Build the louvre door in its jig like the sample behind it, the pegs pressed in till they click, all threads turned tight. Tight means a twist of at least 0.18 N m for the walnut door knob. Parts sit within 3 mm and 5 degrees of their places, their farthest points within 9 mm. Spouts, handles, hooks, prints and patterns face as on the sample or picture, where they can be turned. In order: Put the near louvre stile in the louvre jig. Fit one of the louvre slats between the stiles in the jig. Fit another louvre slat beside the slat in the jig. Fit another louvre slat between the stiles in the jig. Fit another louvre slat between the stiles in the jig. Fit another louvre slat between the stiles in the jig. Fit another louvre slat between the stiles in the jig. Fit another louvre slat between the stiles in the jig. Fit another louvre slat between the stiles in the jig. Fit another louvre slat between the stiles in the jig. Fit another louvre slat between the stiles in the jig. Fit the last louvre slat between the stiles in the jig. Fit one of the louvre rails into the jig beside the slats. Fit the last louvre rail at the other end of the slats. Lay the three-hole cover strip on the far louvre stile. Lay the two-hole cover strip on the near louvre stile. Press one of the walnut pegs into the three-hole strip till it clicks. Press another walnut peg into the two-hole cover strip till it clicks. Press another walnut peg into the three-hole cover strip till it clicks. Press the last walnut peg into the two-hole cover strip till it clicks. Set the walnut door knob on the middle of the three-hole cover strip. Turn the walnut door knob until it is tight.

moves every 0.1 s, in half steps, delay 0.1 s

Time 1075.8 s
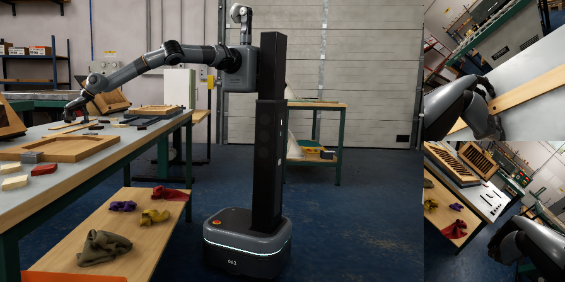C509 R525506897499600500400499496000t517541623i524552624m506550624r487541561e610497851 L348543649500600500599500512025t517482608i527425609m506456575r487460567e455461660

hold
Lt500497500i499505500
Li499505500
Lt500498500
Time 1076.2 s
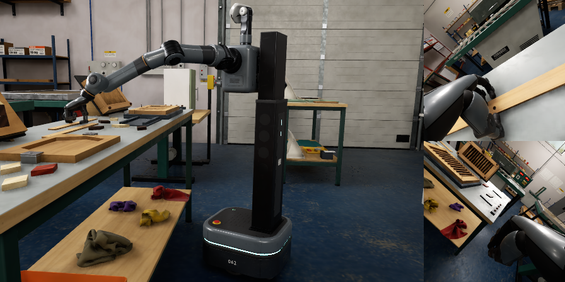C509 R525506897499600500400499496000t517541623i524552624m506550624r487541561e610497851 L348543649500600500599500512017t517478608i526431609m506456575r487460567e455461660

Lt500502500i500501500
Lt500499499i500502499m500500499r500500499
Lt501497499i500504498m500500497r500500497
hold
L500498500t501495499i500505498m500500497r500500497
L500490500t500496499m500500497r500500497
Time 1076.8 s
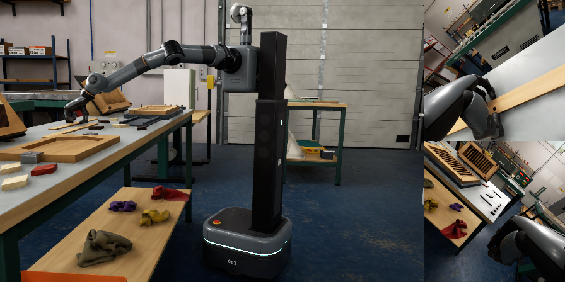C509 R525506897499600500400499496000t517541623i524552624m506550624r487541561e610497851 L348543649500600500599500512015t517477607i526434609m506456573r487460564e455461660

L498484499m500500497r500500497
L498480499m500500497r500500497
L500474500
L502462501m500500497r500500497
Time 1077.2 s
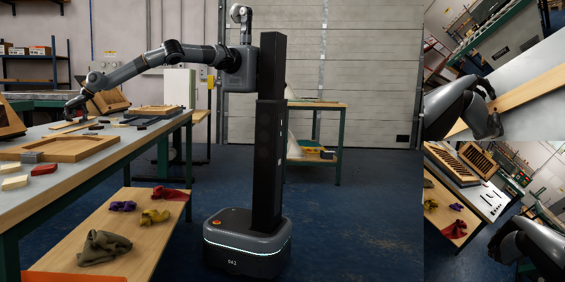C509 R525506897499600500400499496000t517541623i524552624m506550624r487541561e610497851 L348540649500600500599500512015t517476608i526434609m506456570r487460561e456460660

L502446501
L504426502500502500500
L516414504500508500500m500500497r500499499
L535412510500520500500
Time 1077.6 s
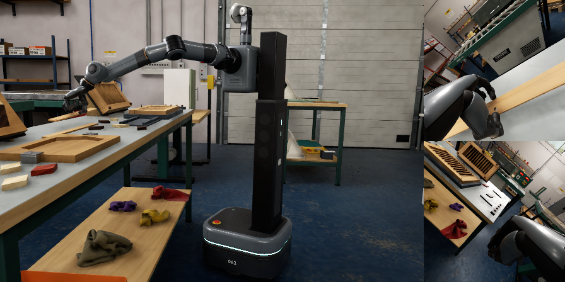C509 R525506897499600500400499496000t517541623i524552624m506550624r487541561e610497851 L348529649500600499599500512015t517476608i526434609m506456567r487460558e459454657

L552418515501530498500
L564426518501534498500i500505499m500499498r500499499
L567434521502538501500
L569438522500540500500
